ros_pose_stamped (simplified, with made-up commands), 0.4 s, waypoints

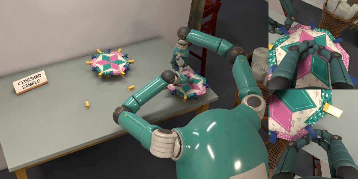R 645 -199 870, -1 0 -100, 72 70 -1, 0, tips 0 -7 145, 12 10 147, -12 2 144. L 522 -179 885, 28 -78 -55, -90 -41 12, 0, tips 0 7 144, 12 -2 146, -12 0 142. Base. Camera -693 833 2182, 65 -36 -67, -45 -89 5
right_pose: {position: {x: 0.6449, y: -0.1987, z: 0.8704}, orientation: {x: -0.389, y: -0.921, z: 0.002, w: 0.006}}
right_gripper: {position: 0.0000}
right_thumb: {thumb_x: 0.0000, thumb_y: -0.0073, thumb_z: 0.1450}
right_index: {index_x: 0.0115, index_y: 0.0096, index_z: 0.1469}
right_middle: {middle_x: -0.0115, middle_y: 0.0022, middle_z: 0.1444}
left_pose: {position: {x: 0.5217, y: -0.1794, z: 0.8854}, orientation: {x: 0.756, y: -0.452, z: 0.366, w: 0.298}}
left_gripper: {position: 0.0000}
left_thumb: {thumb_x: 0.0000, thumb_y: 0.0074, thumb_z: 0.1436}
left_index: {index_x: 0.0115, index_y: -0.0016, index_z: 0.1460}
left_middle: {middle_x: -0.0115, middle_y: -0.0004, middle_z: 0.1419}
base: {forward: 0.0000, left: 0.0000, turn_left: 0.000}

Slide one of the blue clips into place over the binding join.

right_pose: {position: {x: 0.6464, y: -0.1974, z: 0.8695}, orientation: {x: -0.389, y: -0.921, z: 0.003, w: 0.006}}
right_thumb: {thumb_x: 0.0000, thumb_y: -0.0091, thumb_z: 0.1451}
right_index: {index_x: 0.0115, index_y: 0.0111, index_z: 0.1469}
right_middle: {middle_x: -0.0115, middle_y: 0.0042, middle_z: 0.1445}
left_pose: {position: {x: 0.5212, y: -0.1793, z: 0.8709}, orientation: {x: 0.762, y: -0.454, z: 0.358, w: 0.294}}
left_thumb: {thumb_x: 0.0000, thumb_y: 0.0072, thumb_z: 0.1432}
left_index: {index_x: 0.0115, index_y: -0.0011, index_z: 0.1458}
left_middle: {middle_x: -0.0115, middle_y: -0.0067, middle_z: 0.1462}
base: {forward: 0.0001, left: 0.0000, turn_left: 0.000}
